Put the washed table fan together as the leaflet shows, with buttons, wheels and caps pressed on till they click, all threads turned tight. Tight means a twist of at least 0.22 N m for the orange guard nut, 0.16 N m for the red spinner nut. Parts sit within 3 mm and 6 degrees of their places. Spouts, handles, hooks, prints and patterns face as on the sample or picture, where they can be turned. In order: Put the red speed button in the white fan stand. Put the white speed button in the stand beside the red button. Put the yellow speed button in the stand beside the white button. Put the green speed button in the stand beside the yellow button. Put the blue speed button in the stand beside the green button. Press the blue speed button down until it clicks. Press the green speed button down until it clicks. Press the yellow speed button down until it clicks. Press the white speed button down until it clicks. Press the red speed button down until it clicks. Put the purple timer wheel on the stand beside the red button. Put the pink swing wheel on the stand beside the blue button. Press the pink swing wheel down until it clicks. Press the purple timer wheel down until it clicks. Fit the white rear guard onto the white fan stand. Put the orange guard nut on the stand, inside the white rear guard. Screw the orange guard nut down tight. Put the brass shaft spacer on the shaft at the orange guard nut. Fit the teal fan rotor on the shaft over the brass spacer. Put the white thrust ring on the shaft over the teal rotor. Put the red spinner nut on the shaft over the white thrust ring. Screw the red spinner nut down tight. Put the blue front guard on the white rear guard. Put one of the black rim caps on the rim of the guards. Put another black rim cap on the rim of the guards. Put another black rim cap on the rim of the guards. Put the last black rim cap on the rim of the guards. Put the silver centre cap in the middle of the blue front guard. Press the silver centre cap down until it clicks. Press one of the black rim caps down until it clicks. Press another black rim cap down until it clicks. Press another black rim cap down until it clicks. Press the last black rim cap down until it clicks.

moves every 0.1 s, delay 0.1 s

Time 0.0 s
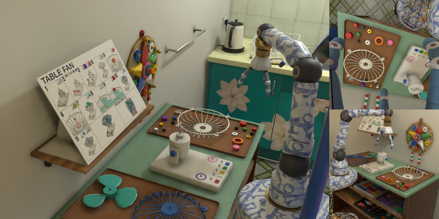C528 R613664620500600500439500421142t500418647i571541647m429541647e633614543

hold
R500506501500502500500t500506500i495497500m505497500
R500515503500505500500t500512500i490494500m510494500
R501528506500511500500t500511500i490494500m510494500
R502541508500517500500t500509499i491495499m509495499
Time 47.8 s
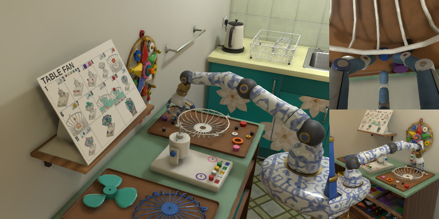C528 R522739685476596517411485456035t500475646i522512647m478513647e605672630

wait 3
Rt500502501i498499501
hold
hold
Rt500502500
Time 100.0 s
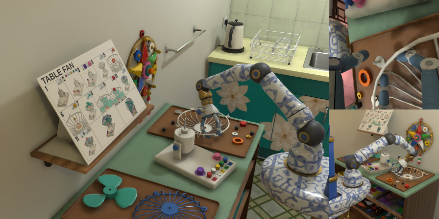C528 R573734630524574437473567569055t500461646i529517647m471517646e617650627

hold
hold
hold
R500499500t500510500
Rt500511504
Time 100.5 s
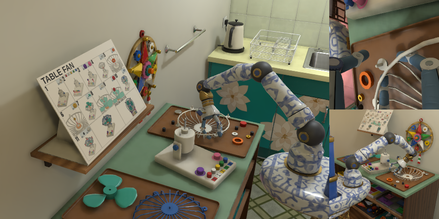C528 R574735629524574438473567569055t500461646i529517647m471517646e618649628

Rt500515501
Rt500518498
Rt500522495
Rt500520494
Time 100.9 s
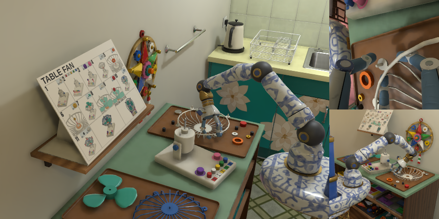C528 R574734629524574438473567569044t500478648i529517647m471517646e618649628

Rt500520493
Rt500521491i501496500m499497501
Rt500521490i502492499m498493500
Rt500522489i502487499m498488500
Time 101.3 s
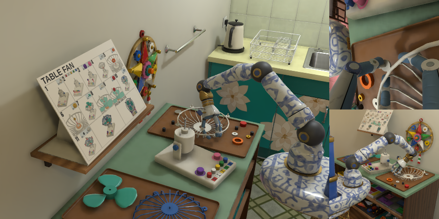C528 R574734629524574437473567569039t500491646i529522647m471522647e618649628

Ri502483499m498483499
Ri500483498m500482498
hold
R500495500e500496500
R500488500e500488500
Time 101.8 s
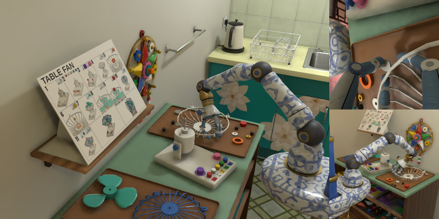C528 R574734629524574437473567569037t500491648i528520647m471520647e618649628

R500480500e500480499
R500474500e501476498
R500473500e502476498
R500477500e501478499
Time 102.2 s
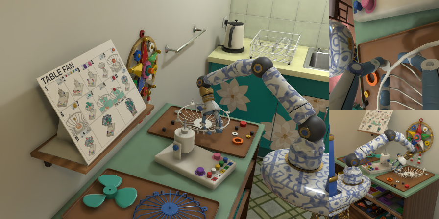C528 R574727629524574437473567569037t500491648i528520646m471520647e618643627

R500480500501500500500e500479500
R500481500e500479500
R500480500e500479499
R500479500e500479499
